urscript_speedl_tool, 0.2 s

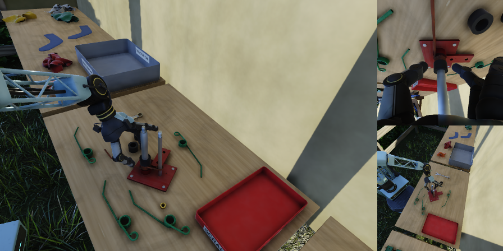R -142 623 567, 47 88 -9, 33 -8 94, 58, tips 0 -42 176, 30 122 159, 0 40 178, -30 124 157. Base. Camera 716, 6 64 77, 100 -9 0

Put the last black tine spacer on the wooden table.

speedl(in_tool([-0.068, 0.010, 0.085, -0.01, -0.01, -0.01]), a=5)
rq_move(157)
set_thumb([0.000, 0.000, 0.000])
set_index([0.000, 0.005, -0.005])
set_middle([0.000, 0.000, 0.000])
set_ring([0.000, 0.000, 0.000])
set_base([0.000, 0.000, 0.00])
